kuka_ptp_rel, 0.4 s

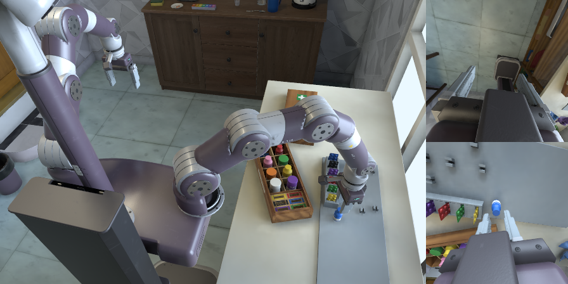R joints 63 55 21 72 1 33 7, 276 -603 98, 0 1 -100, -94 -35 0, 32. L joints 7 34 -6 97 0 55 -7, 492 243 338, 0 0 -100, 0 -100 0, 94. Torso joints 810. Base. Camera -395 -399 1045, 66 23 -72, 26 -96 -7

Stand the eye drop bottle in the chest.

R: PTP_REL {A1 -0.19, A2 4.50, A3 0.11, A4 -3.09, A5 0.04, A6 -1.53, A7 0.15}
L: PTP_REL {A1 0.04, A2 -0.04, A3 0.02, A4 0.07, A5 0.02, A6 -0.06, A7 -0.05}
